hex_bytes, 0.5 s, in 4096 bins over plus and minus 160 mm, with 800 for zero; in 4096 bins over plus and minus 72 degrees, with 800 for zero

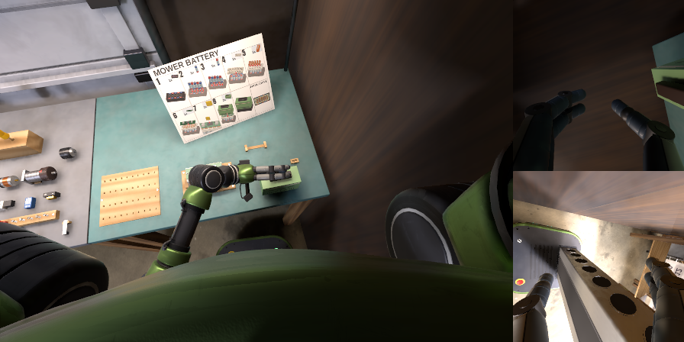R 217 899 -78, 12 85 -51, 40 -51 -76, 126, tips 0 -75 145, 12 74 147, -12 74 147. L 82 664 265, 100 2 8, -5 91 42, 36, tips 0 27 146, 12 -26 147, -12 -26 147. Base. Head -7 68. Camera 1722, 0 93 37, 100 0 0

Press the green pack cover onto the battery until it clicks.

8057FE7FF80080080000B8008008008008008008008008008169398E9628B17A2CB66800800800800800800800800800800800800800800
